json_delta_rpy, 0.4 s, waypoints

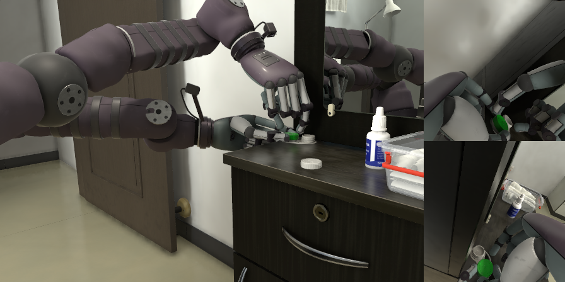R 773 -405 658, 23 -10 -97, -40 -92 0, 22, tips 15 14 140, 15 67 141, 7 35 79, -9 32 70, -22 32 63. L 777 -397 635, -1 -99 -12, -100 1 0, 12, tips 16 -22 139, 15 -60 140, 7 -38 65, -9 -37 58, -23 -36 52. Camera 92 -680 789, 81 54 -21, 55 -84 -4

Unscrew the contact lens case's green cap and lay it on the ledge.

{"right": {"position": {"x": 1.2, "y": -0.1, "z": -3.0}, "rotation": {"roll": -0.1, "pitch": -0.5, "yaw": -2.8}, "grip": 0.15, "thumb": {"thumb_x": 0.0, "thumb_y": 3.1, "thumb_z": 0.0}, "index": {"index_x": 0.0, "index_y": -1.6, "index_z": 0.0}, "middle": {"middle_x": 0.0, "middle_y": 0.3, "middle_z": 0.0}, "ring": {"ring_x": 0.0, "ring_y": -1.0, "ring_z": 0.0}, "little": {"little_x": 0.0, "little_y": -1.0, "little_z": 0.0}}, "left": {"position": {"x": 1.0, "y": 0.1, "z": -0.6}, "rotation": {"roll": 0.0, "pitch": 0.1, "yaw": 0.0}, "grip": 0.00, "thumb": {"thumb_x": 0.0, "thumb_y": -18.0, "thumb_z": -5.0}, "index": {"index_x": 2.2, "index_y": 18.7, "index_z": -6.9}, "middle": {"middle_x": 0.0, "middle_y": 0.0, "middle_z": -0.1}, "ring": {"ring_x": 0.0, "ring_y": -0.1, "ring_z": 0.0}, "little": {"little_x": 0.0, "little_y": -0.1, "little_z": 0.0}}}
